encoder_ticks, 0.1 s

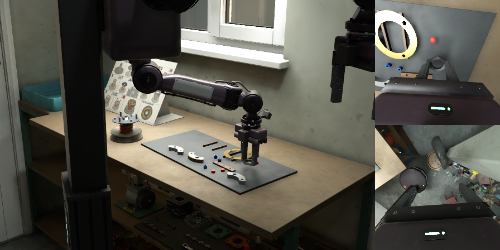R joints 147 4 125 116 31 36 148, 343 -496 1226, 0 0 -100, 0 -100 0, 110. L joints 6 2 -9 73 -15 -78 44, 464 162 842, 0 0 -100, 33 -94 0, 38. Torso joints 940. Base. Camera -236 -1201 1466, 31 90 -31, 94 -33 0
3718,2095,3468,3371,2401,2458,3734,110,2119,2072,1941,2873,1872,1161,2543,38,940,0,0,2048

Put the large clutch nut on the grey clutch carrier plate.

3719,2095,3468,3371,2401,2458,3734,110,2108,2068,1954,2910,1870,1133,2546,28,940,0,0,2048
